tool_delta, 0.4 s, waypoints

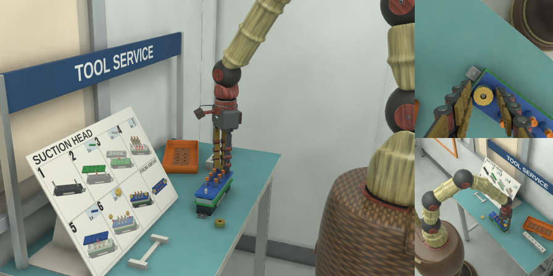R 62 518 1220, 0 100 0, 34 0 -94, 35. Base. Camera 605, 1 34 94, 100 -3 0

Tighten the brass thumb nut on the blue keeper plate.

R501499501500499387500 B500500500
